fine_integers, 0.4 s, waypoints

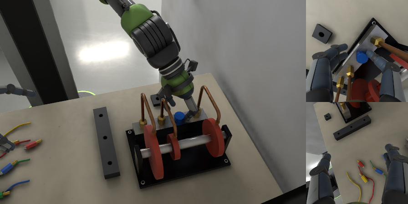R 522 -39 141, 26 63 -73, 87 -48 -11, 126, tips 0 -75 146, 12 74 147, -12 74 147. L 601 356 66, 1 11 -99, 91 40 6, 45, tips 0 32 146, 12 -30 147, -12 -30 146. Base. Camera 1001 99 658, -59 26 -76, 40 92 1
52238,-3851,14064,-22372,-12515,-7914,12610,0,-7484,14559,1152,7363,14674,-1151,7363,14674,60060,35623,6608,-16869,-25851,-1600,4459,0,3170,14566,1152,-3002,14665,-1151,-2995,14631,0,0,0

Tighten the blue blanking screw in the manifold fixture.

52195,-3763,14094,-22365,-12513,-7922,12610,0,-7483,14560,1152,7360,14675,-1151,7360,14675,59962,32349,6926,-17314,-26609,1336,3396,0,3133,14569,1151,-2946,14657,-1152,-3004,14625,-2,11,-1
